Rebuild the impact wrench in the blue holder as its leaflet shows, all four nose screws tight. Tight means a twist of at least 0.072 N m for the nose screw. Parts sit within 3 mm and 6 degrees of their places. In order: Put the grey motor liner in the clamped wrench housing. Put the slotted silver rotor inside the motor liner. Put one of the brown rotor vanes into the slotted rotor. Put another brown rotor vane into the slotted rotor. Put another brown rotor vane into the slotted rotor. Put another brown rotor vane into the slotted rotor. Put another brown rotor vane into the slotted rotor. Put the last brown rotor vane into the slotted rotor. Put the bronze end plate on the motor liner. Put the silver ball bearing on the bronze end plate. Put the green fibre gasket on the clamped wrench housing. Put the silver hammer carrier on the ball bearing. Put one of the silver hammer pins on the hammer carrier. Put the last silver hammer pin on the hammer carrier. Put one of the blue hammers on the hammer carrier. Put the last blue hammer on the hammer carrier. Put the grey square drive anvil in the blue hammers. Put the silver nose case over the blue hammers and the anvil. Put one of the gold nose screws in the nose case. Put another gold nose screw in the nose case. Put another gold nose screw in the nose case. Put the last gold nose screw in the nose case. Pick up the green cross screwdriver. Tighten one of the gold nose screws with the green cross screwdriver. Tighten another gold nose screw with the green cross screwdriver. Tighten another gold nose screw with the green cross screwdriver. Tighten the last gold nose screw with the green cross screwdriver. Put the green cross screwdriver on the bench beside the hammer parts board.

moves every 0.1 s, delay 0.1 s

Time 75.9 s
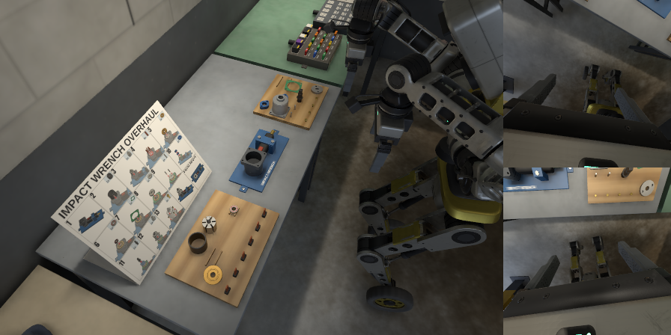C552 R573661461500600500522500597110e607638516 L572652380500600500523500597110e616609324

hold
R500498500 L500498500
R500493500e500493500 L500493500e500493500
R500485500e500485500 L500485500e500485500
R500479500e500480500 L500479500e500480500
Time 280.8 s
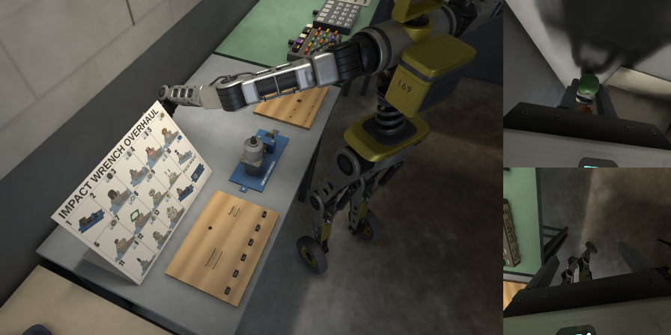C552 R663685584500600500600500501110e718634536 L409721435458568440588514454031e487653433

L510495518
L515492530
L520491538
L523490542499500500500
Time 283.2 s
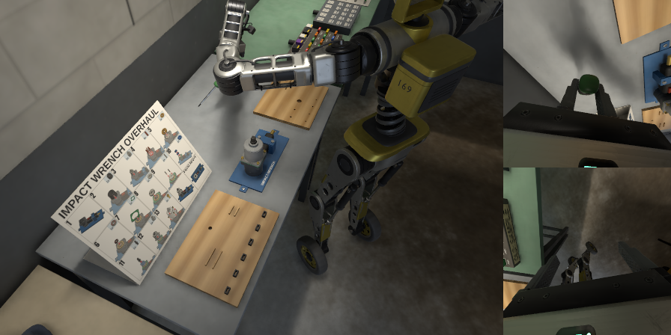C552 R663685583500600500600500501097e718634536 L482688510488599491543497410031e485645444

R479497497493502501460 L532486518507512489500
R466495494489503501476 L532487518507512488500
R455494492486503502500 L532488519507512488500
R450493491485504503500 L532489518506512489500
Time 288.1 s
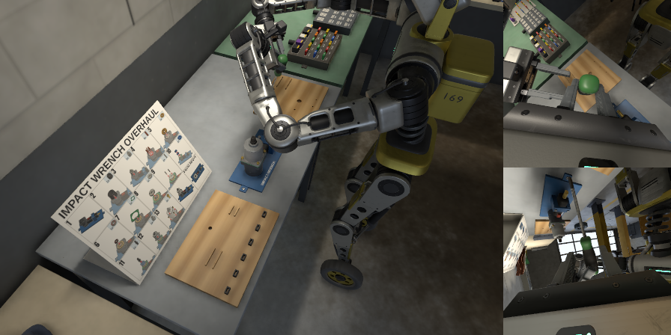C552 R520670497524542413596500527046e579640550 L524663483553570548525542412031e519654396

R504506486
R504508483501500500500
R504509483
R505509483
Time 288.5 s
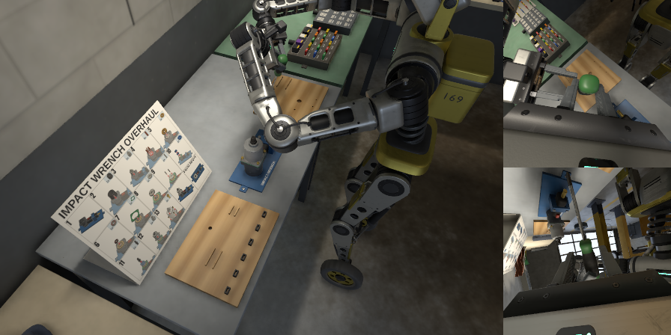C552 R522673491524543413596500527046e579642550 L524663483553570548525542412031e519654396

R504507486
R502504493
R501501498
hold
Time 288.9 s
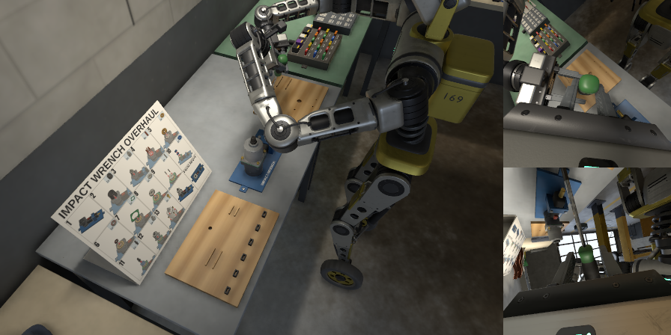C552 R523676486524543413596500527046e580643550 L524663483553570548525542413031e519654396

R500500500
R500500500500500500460
R500500500500500500460
R500500500500500500471
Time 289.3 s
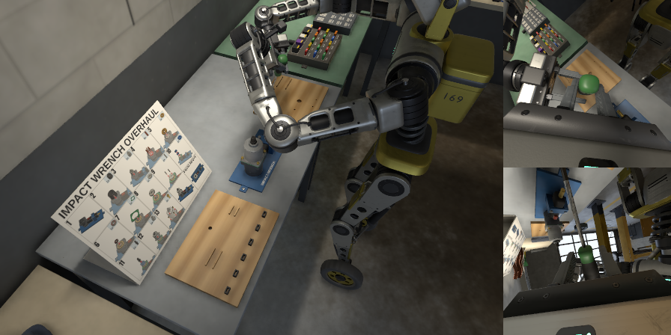C552 R523676486524543413596500527024e580643550 L524663483553570548525542412031e519654396

hold
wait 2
L500500500500500500516
hold
hold
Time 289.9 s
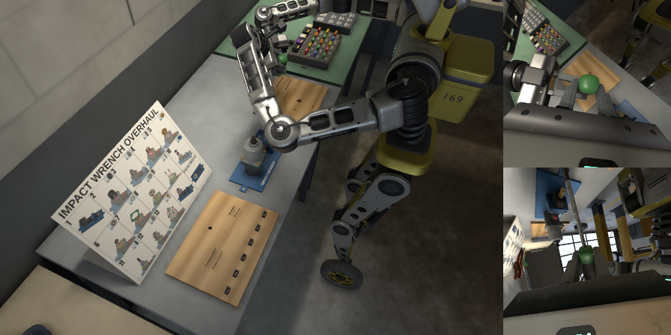C552 R523676486524543413596500527024e580643550 L524663483553570548525542413047e519654396

hold
hold
L500500500499499503500
L500500500499497506500
L500500499498496509500
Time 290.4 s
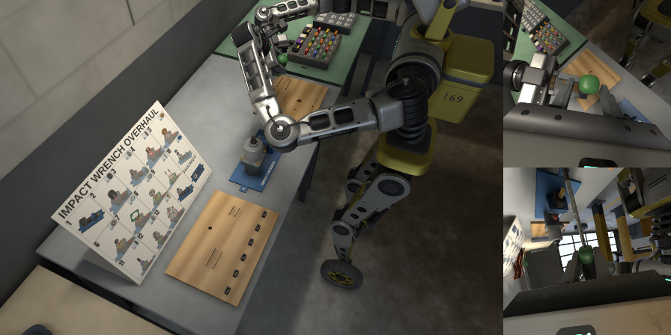C552 R523676486524543413596500527024e580643550 L524663483549572549524542413047e519654395

L500500499497495511500
L500499500496493513500
L500499500496493514500
L500499499497493514500
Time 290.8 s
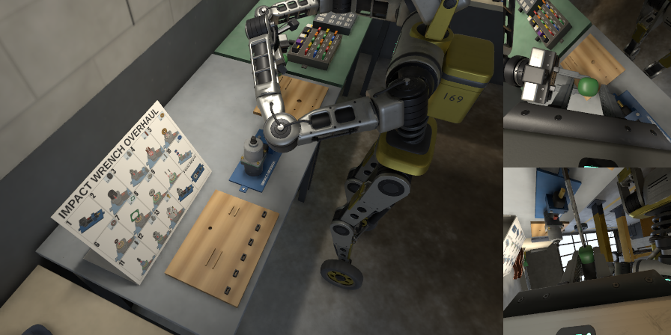C552 R523676486524543413596500527024e580643550 L524663483529583548525542413047e518650393

L500500499497493514500
L500500500496494514500
L500500500496494514500
L500501500496494513500
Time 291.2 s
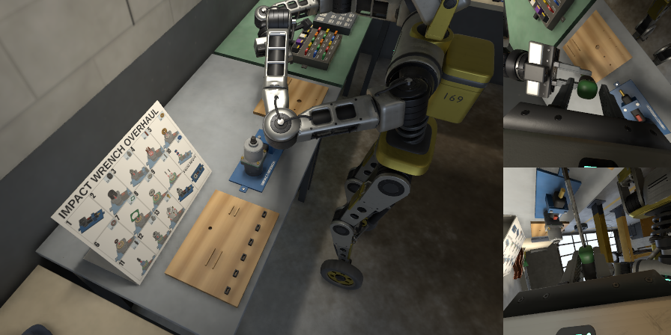C552 R523676486524543413596500527024e580643550 L524663483506589545524543413047e517645393

L500501500497494512500
L500500500498495509500
L500500500498497506500
hold
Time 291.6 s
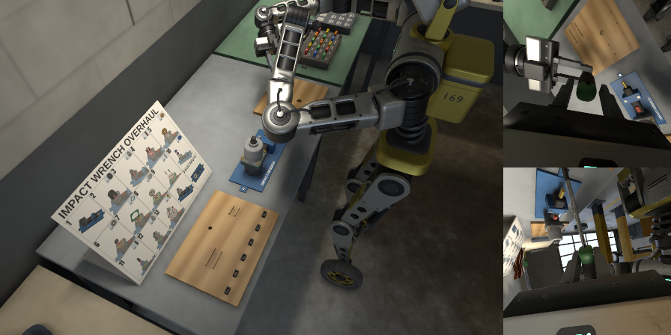C552 R523676486524543413596500527024e580643550 L524663483490590542524543413047e517642395

L501500500500500501500
hold
L500500500
L499501501500500500497
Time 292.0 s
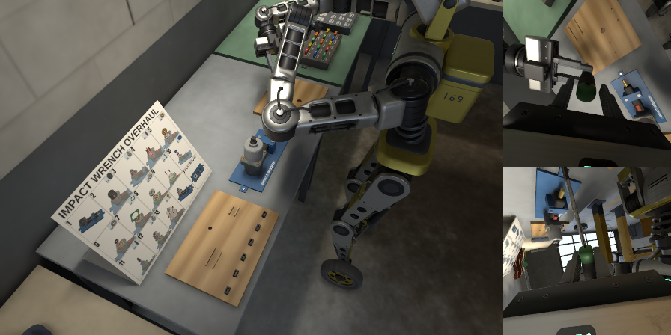C552 R523676486524543413596500527024e580643550 L524663483489590542524543413047e517642395

L499507503499500500507
L499513505
L498514507
L498513506500500499500
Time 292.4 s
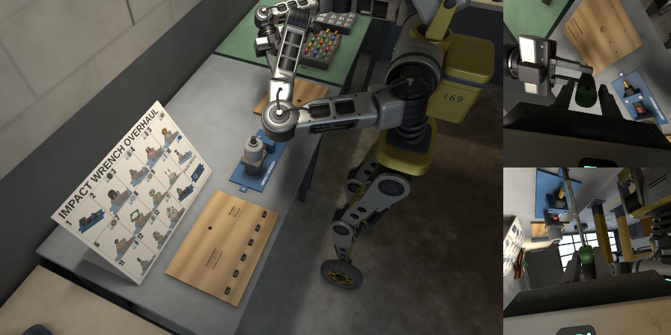C552 R523676486524543413596500527024e580643550 L523667485489591541524542413044e517644397

L499508503
hold
hold
L500500500500500500460
L500500500500500500460
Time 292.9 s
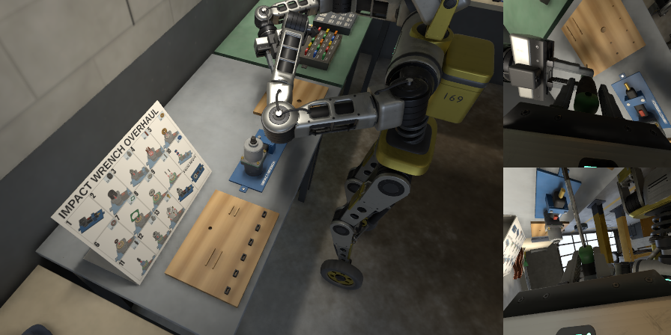C552 R523676486524543413596500527024e580643550 L523669486489591541524542413044e517646397

L500500500499500500468
hold
R500500500500500500522
R500500500
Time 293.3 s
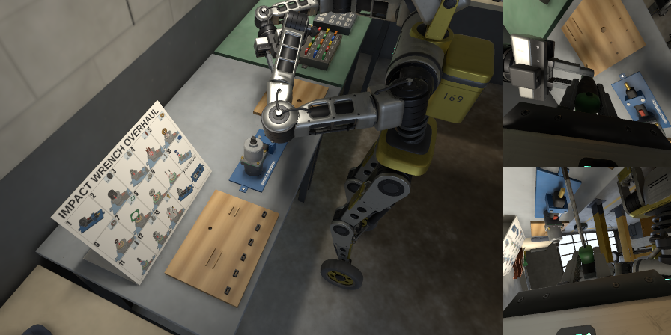C552 R523676486524543413596500527026e580643550 L523669486489591540524542413032e517645397

hold
hold
R500499502
R498495509
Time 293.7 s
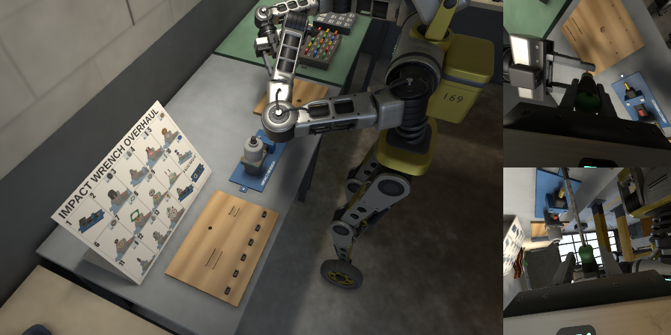C552 R523675486524543413596500527046e580643550 L523670486490591540524541412032e517645398

R495490518
R492482527
R493476534501500500500 L500498500
R507481535506500501500 L500490500
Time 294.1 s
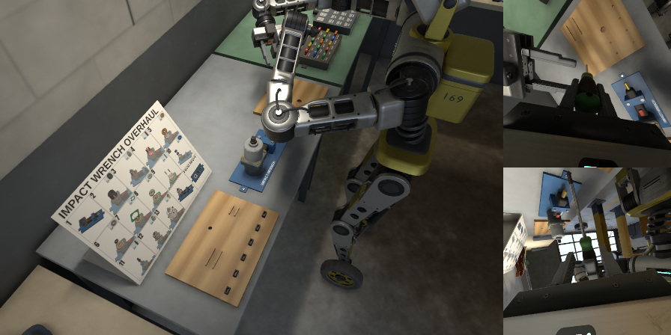C552 R520668498524543413596500526046e579639550 L523669486489591540524542412032e517645398

R524490533511500503500 L499480499
R534500535514500504500e535482535 L498469495500498500500
R536508537515500504500e539483532 L494463488498495499500e498488500
R536512538515500504500e541487529 L486475473496491497500e499485486
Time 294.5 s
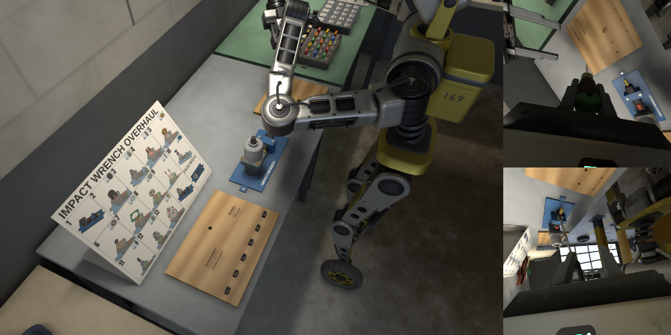C552 R531666511521558422597500526046e589634561 L522659484489591540526541413032e516641398

R537512538515499504500e542489524 L479492460494487495500
R537511538515499504500 L476498453493485495500
R536511539515500504500 L477500453493484495500e506489466
R536511540516500504500 L477500454493484494500e507486467
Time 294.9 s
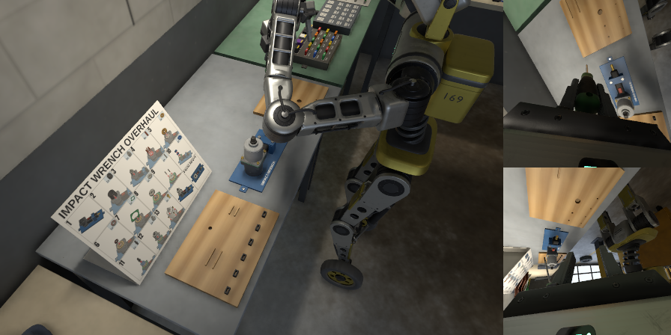C552 R550673531516578440597500526046e613628573 L511655464488595527549529418032e518635385

R537510539516499504500 L477500454493484494500e510487469
R536510539515499503500 L477501454493485495500e510487473
R536510540515500503500 L477500454492485495500e511487474
R537510540515500504500 L478500454492485495500e511488477
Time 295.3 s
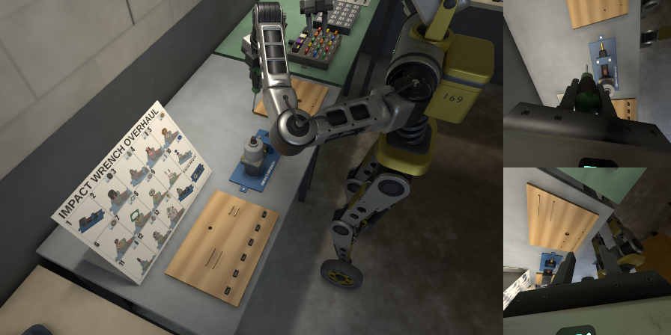C552 R566677548511591460597500526046e632627577 L501655444492599514569516430032e522629372

R537510539515500504500 L478500454493484495500e511491479
R536510539516500504500 L478500454493484495500e510490483
R536509539516500504500 L479503456493485495500e509492486
R535509539515500503500 L487515469495490497500e509497486
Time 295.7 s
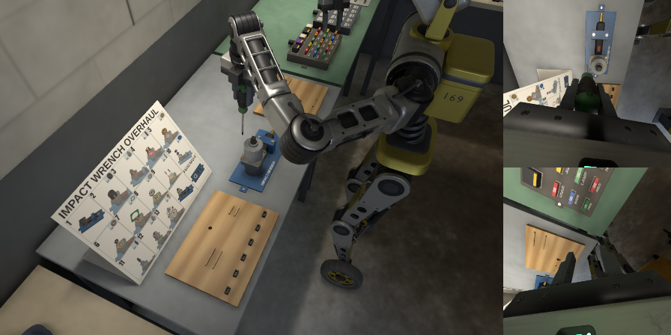C552 R582682566504598483597501526046e652630576 L491656423499600502585502447032e527625364

R532508536514500503500 L497527484497494498500
R525506528511499502500 L504527496
R517504519507499501500 L507520501
R509502509504500501500 L505510502
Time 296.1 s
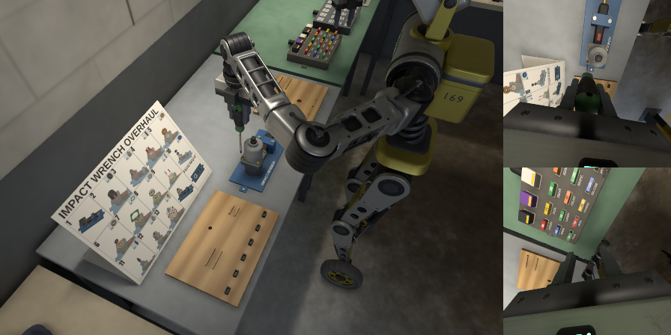C552 R594684578501600499596500527046e665633572 L492666419500600500588500452032e529628360

L502503501
R500500500
R499500500
L500500500
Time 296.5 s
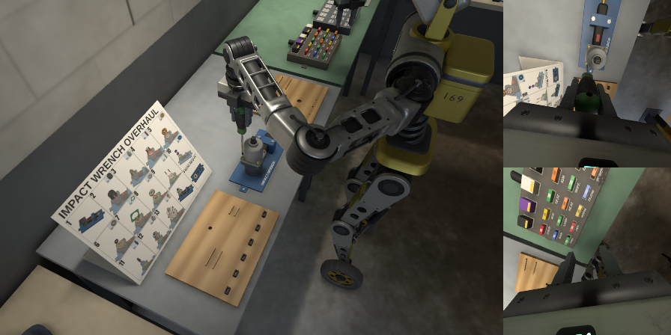C552 R594684579500600500596500526046e666633571 L493667420500600500588500452032e529628360

L500503501
L499507501
L499509501
L500509501501503500500
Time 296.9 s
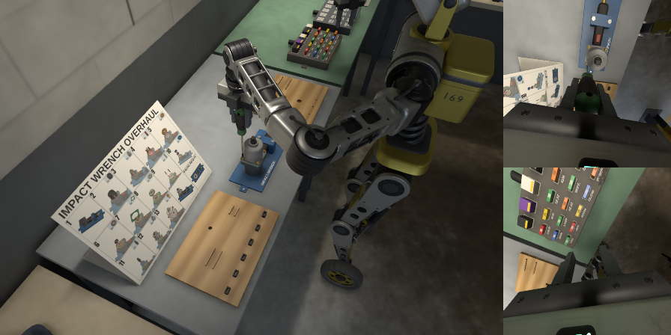C552 R594684579500600500596500526046e666633571 L492670420500600500588500452032e529629360

L500506500501519500500
L500502500500536500500
L500502500500548500500
L500502500500555499500
